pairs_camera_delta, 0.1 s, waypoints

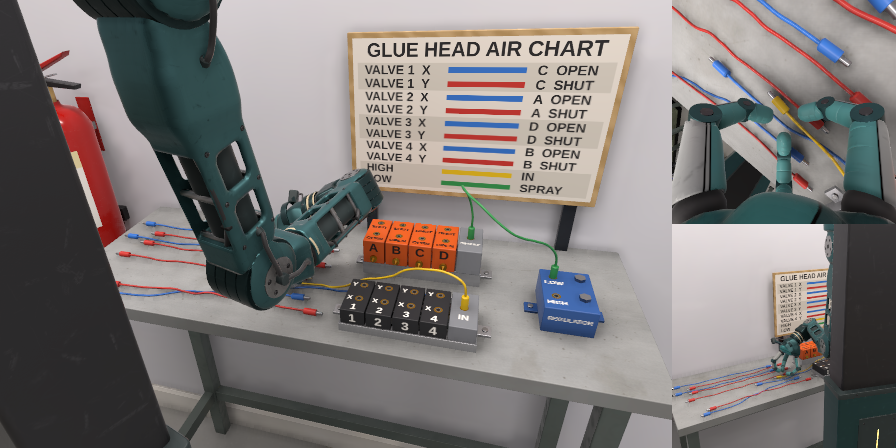R -102 95 897, -33 77 54, 91 42 -4, 33, tips 0 -22 137, 23 13 137, -22 13 137. Base. Camera 534, -5 -87 -48

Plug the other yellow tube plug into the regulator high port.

position x=+4 y=-7 z=-5 rotation rx=-0.1 ry=-0.1 rz=+0.0 grip=-3 thumb thumb_x=+0 thumb_y=+0 thumb_z=+0 index index_x=-2 index_y=-1 index_z=+0 middle middle_x=+2 middle_y=-1 middle_z=+0 | base forward=+0 left=+0 turn_left=+0.0
